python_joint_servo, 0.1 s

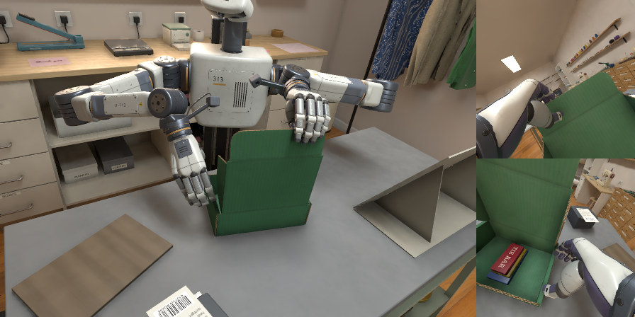R joints 83 44 -70 107 70 -70 65, 578 -91 85, -5 38 -92, 100 9 -2, 67, tips 15 5 124, 21 87 125, 4 86 125, -13 88 122, -27 89 109. L joints 102 40 -83 116 21 -74 84, 634 85 262, 75 -12 -65, -66 -1 -76, 8, tips 16 -36 125, 21 -63 126, 4 -55 125, -13 -55 122, -28 -58 110. Torso joints 553. Base. Camera 1174 -130 562, -83 15 -54, 11 99 10
right.servo_j([1.457, 0.773, -1.221, 1.865, 1.223, -1.216, 1.137])
right.gripper.move(0.067)
right.move_thumb(0.015, 0.005, 0.124)
right.move_index(0.021, 0.087, 0.125)
right.move_middle(0.004, 0.086, 0.125)
right.move_ring(-0.013, 0.088, 0.122)
right.move_little(-0.027, 0.089, 0.109)
left.servo_j([1.776, 0.691, -1.448, 2.017, 0.373, -1.285, 1.474])
left.gripper.move(0.008)
left.move_thumb(0.016, -0.036, 0.125)
left.move_index(0.021, -0.063, 0.126)
left.move_middle(0.004, -0.055, 0.125)
left.move_ring(-0.013, -0.055, 0.122)
left.move_little(-0.028, -0.058, 0.110)
torso.move(0.553)
base.move(0.000, 0.000, 0.000)

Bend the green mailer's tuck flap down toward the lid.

right.servo_j([1.433, 0.766, -1.242, 1.873, 1.181, -1.197, 1.155])
right.gripper.move(0.051)
right.move_thumb(0.016, 0.011, 0.125)
right.move_index(0.021, 0.086, 0.125)
right.move_little(-0.027, 0.088, 0.109)
left.servo_j([1.683, 0.708, -1.493, 2.072, 0.081, -1.281, 1.574])
left.gripper.move(0.006)
left.move_thumb(0.016, -0.038, 0.124)
left.move_index(0.021, -0.058, 0.125)
left.move_middle(0.004, -0.052, 0.125)
left.move_ring(-0.013, -0.051, 0.122)
left.move_little(-0.028, -0.056, 0.109)
torso.move(0.551)
